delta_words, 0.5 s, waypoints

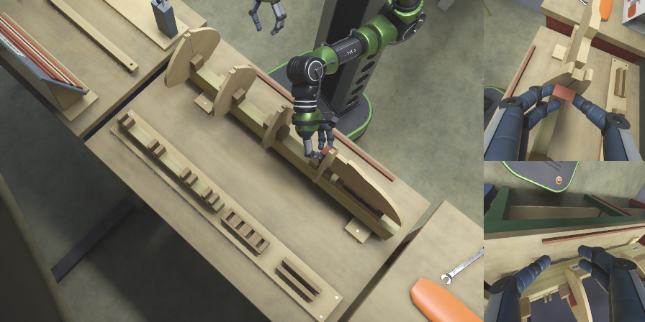R 73 1282 919, 3 81 -58, 84 -33 -43, 41, tips 0 -29 145, 12 29 147, -12 29 146. L 212 1201 463, 42 82 -39, -50 -15 -86, 18, tips 0 18 145, 12 -22 147, -12 -12 145. Base. Camera 1424, -1 94 34, 100 1 0

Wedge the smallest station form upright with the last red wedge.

R right 0 tipaway 0 open 1t500500500i500500500m500500500 L down 12 near 4 tipnear 1 ccw 3 tipright 3 close 15t500494499i500514496m500500500 B500500500
